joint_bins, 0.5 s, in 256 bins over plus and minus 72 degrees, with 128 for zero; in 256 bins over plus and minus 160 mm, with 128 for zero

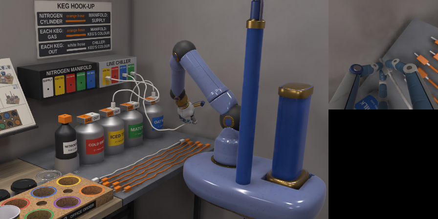R joints -2 42 -37 109 -50 18 -73, 476 -373 111, 8 -69 -72, -7 72 -69, 10, tips 0 -9 143, 14 6 146, -13 6 145. Torso joints 581. Base. Camera -568 1346 702, 56 -79 -26, -81 -58 2

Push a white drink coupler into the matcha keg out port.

131 100 139 125 153 153 130 0 129 127 128 128 128 127 129 128 128 128 128 128 128
